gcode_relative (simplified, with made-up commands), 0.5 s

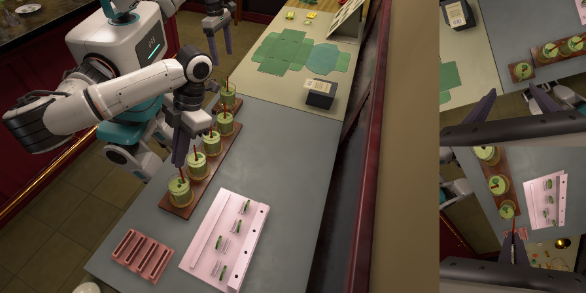R 358 -385 252, -19 -28 -94, 80 -60 2, 6. L 354 186 224, 16 -6 -98, -35 -94 0, 92. Camera 563 -727 760, -16 62 -77, 97 22 -3

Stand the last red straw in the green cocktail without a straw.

T1 G91 G1 X-24.6 Y11.2 Z-11.4 A0.2 B0.2 C-2.6 S7.0
